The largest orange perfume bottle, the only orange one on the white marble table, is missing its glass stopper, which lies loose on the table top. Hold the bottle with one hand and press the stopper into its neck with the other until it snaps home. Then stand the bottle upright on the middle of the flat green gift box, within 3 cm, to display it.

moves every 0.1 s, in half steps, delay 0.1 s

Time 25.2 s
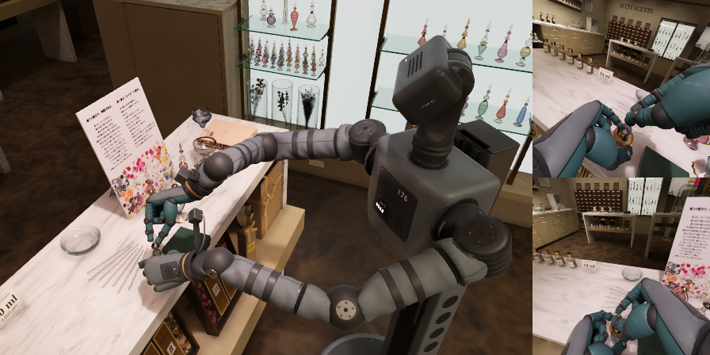C538 R437671419473582449412500547000t515535624i516555626m507545563r490543556l478542551e501656488 L437688418471564571593500537018t515476624i515430625m506455563r490457556l478458551e538666369

R502506498
R502506500
R504506500
R504506500
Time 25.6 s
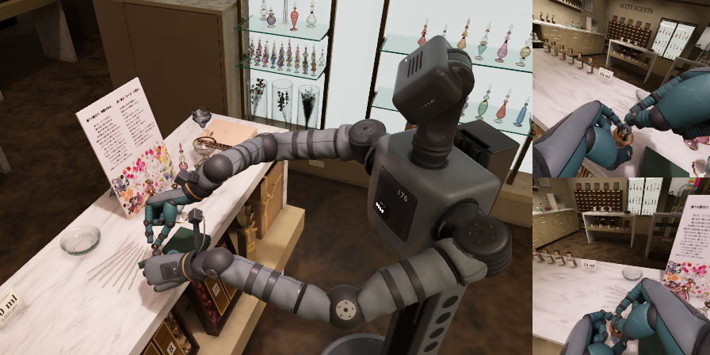C538 R437672419473582449412500547000t515535624i516555626m507545563r490543556l478542551e501656488 L437688418471564571593500537018t515476624i515430625m506455563r490457556l478458551e538666369

R504508498
R504508498
R504508498
R502510498
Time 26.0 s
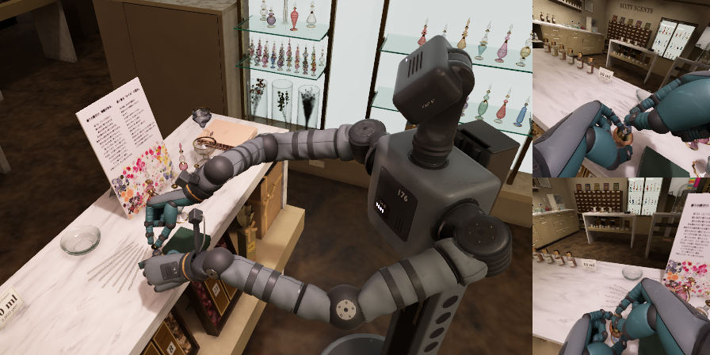C538 R437673419473582449412500547000t516535624i516555626m507545563r490543556l478542551e502657489 L437688418471565571593500537018t515475624i515430625m506455563r490457556l478458551e538666369

hold
R504510498
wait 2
R504504498
R504498498t501513496i502487495
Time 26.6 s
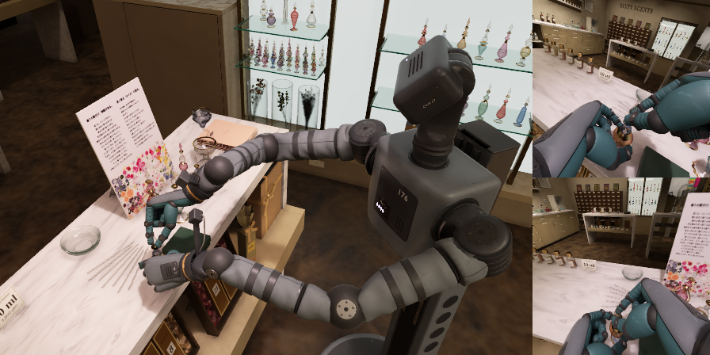C538 R437673419473582449412500547000t516535624i516555626m507545563r490543556l478542551e502657489 L437688418471565571593500537018t515475624i515430625m506455563r490457556l478458551e538666369

Rt501505499i501495499
R504498498t500499500i500501500
Rt500499500i500501500
Rt500498500i499501500
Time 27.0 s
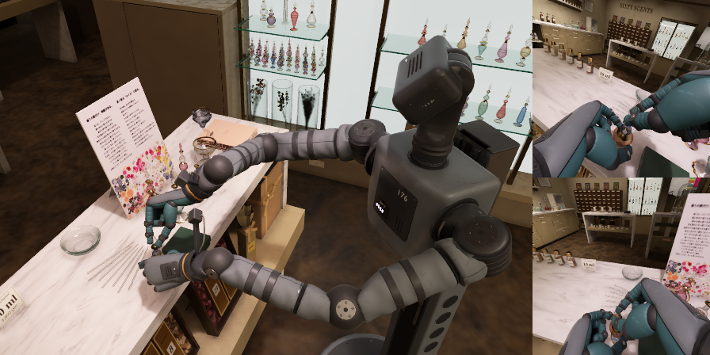C538 R437673419473582449412500547002t516533625i516557626m507545563r490543556l478542551e502657489 L437688418471564571593500537018t515475624i515430625m506455563r490457556l478458551e538666369

Rt501498500i500502500
Rt500495499i499507499m500500502r500499501l500499501
Rt500493500i499510499m500501504r500499502
Rt499495500i499508499m500499506r500498506l501498505
